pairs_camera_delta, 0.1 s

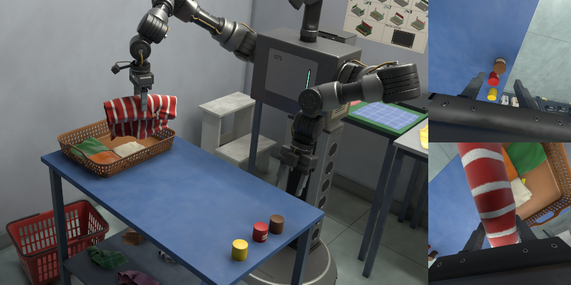R -263 -138 1730, -6 88 47, -44 -44 78, 60. L 230 138 1492, -25 93 28, 72 37 -58, 64. Base. Camera 947, 7 -88 -47

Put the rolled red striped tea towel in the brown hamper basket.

R: position x=-20 y=-5 z=+8 rotation rx=+0.1 ry=-4.6 rz=-2.0 grip=-10 | L: position x=+1 y=+0 z=+0 | base forward=+0 left=+0 turn_left=+0.0
